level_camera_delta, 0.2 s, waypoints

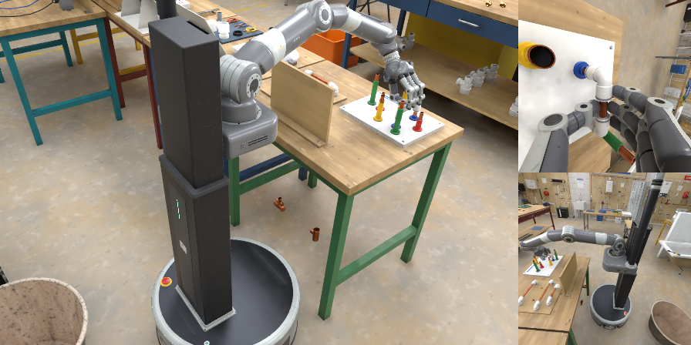R 598 834 1516, 39 75 -53, 44 -66 -61, 9, tips 0 -19 175, 30 19 178, 0 13 178, -30 19 178. Base. Camera 936, 1 62 79, 100 -2 0

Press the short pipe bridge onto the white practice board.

R500503500500500500491t500521491i500487495m500488496r500487495 B500500500
